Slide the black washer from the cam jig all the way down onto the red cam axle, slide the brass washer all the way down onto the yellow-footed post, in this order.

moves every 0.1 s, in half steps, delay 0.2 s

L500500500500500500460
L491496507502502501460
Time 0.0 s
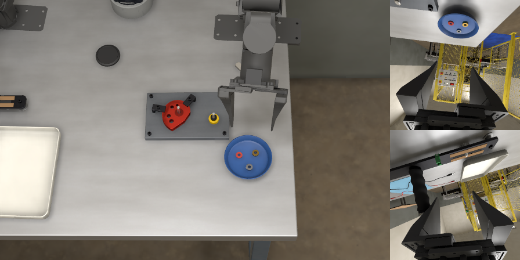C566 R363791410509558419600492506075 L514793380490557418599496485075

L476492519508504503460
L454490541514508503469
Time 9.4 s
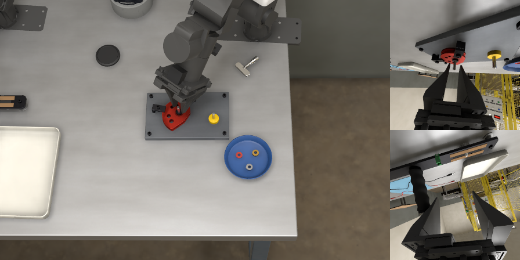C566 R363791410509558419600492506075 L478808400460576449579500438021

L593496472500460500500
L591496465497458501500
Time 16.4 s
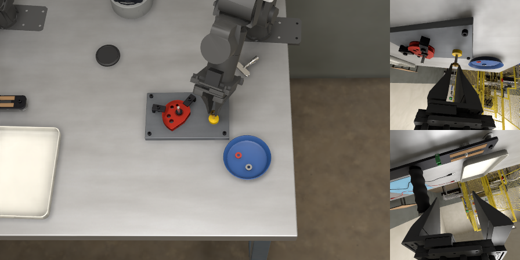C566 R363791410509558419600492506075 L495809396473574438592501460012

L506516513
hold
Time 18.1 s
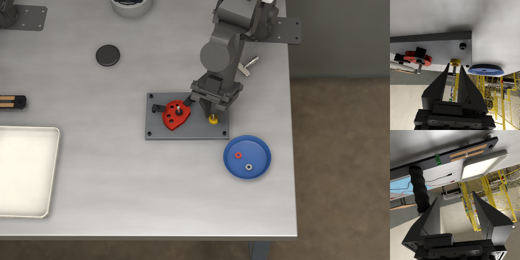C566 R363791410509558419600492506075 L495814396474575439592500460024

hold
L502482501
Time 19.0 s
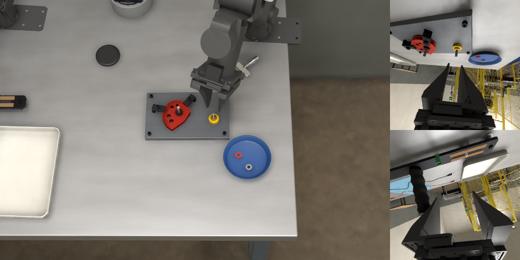C566 R363791410509558419600492506075 L496802397473575439592500460024

L503470510
hold
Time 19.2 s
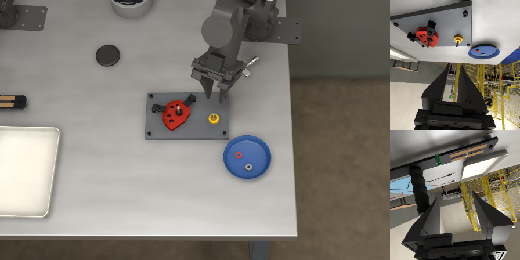C566 R363791410509558419600492506075 L496796399473575439592500460024

hold
hold
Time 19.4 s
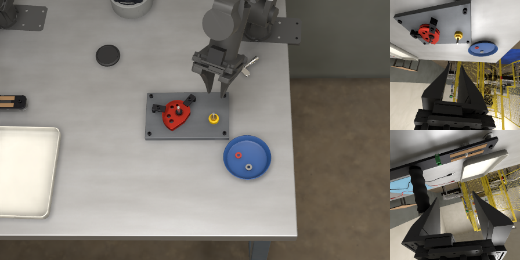C566 R363791410509558419600492506075 L497793400473575440592500460024

hold
hold
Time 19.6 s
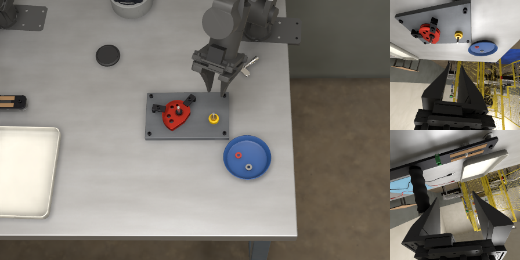C566 R363791410509558419600492506075 L497793400473575440592500460024

hold
hold
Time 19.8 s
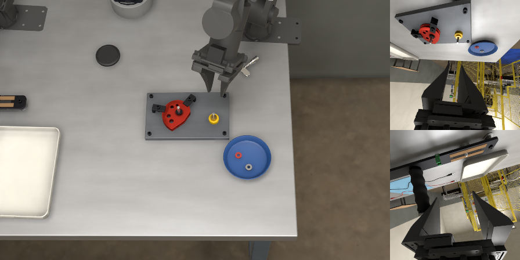C566 R363791410509558419600492506075 L497793400473575440592500460024

hold
hold
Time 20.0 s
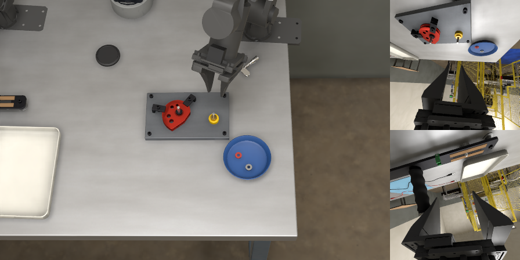C566 R363791410509558419600492506075 L497793400473575440592500460024

hold
hold
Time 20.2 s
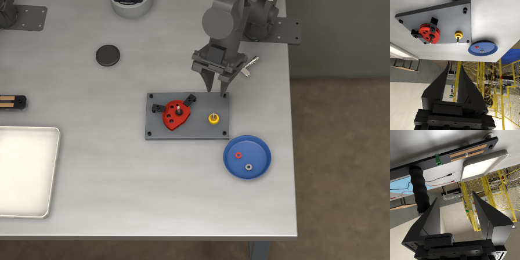C566 R363791410509558419600492506075 L497793400473575440592500460024

hold
hold
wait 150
done
